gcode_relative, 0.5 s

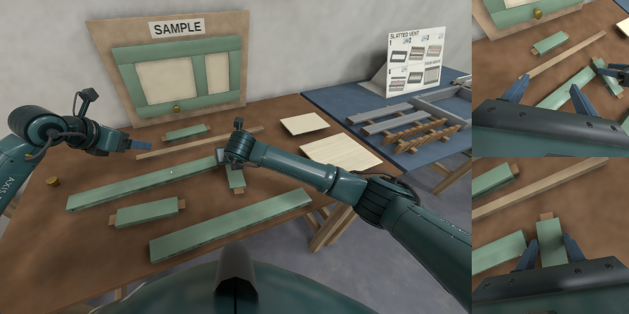R 564 12 32, 60 11 -80, 19 -98 0, 50. L 524 283 143, 64 -29 -71, -41 -91 0, 80. Base. Head 0 45. Camera 111 0 490, 71 0 -70, 0 -100 0

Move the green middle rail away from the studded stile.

T1 G91 G1 X-0.9 Y-8.6 Z35.0 A0.0 B-0.3 C0.2 S38.8
T2 G91 G1 X-3.1 Y-7.5 Z5.8 A0.0 B0.0 C-8.8 S80.0
